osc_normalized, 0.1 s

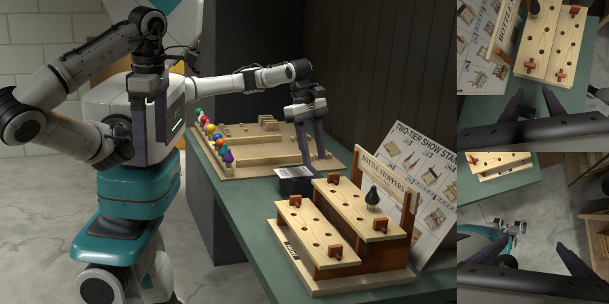R 179 -320 372, 0 0 -100, 0 -100 0, 128. L 525 143 192, 25 -17 -95, -70 -71 -6, 50. Base. Camera 504 -1326 786, -15 92 -37, 99 17 2

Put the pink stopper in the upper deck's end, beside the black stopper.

[0.000, 0.000, 0.000, 0.000, 0.000, 0.000, -1.00, -0.087, 0.118, -0.015, 0.029, 0.027, -0.023, 0.22, 0.000, 0.000, 0.000]
